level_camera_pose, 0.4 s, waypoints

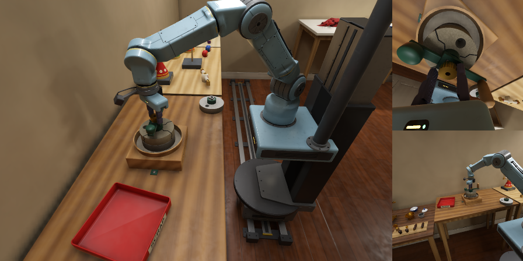R -155 395 567, -1 100 0, -67 -1 74, 39. Base. Camera 557, -1 64 77, 100 2 0
R461599392499600500433499574039 B500500500

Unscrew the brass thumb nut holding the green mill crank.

R460599389499600501401499515026
